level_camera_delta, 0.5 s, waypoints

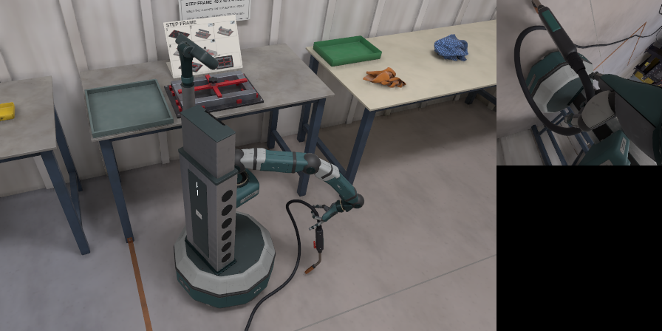R 416 1585 1380, -75 28 60, -41 51 -76, 53, tips 20 26 125, 27 144 97, 5 44 112. Base. Camera 2044, 3 68 73, 100 -5 0

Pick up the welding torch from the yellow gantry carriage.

R520511508499498496499t500500500i500502499m500497498 B500500500
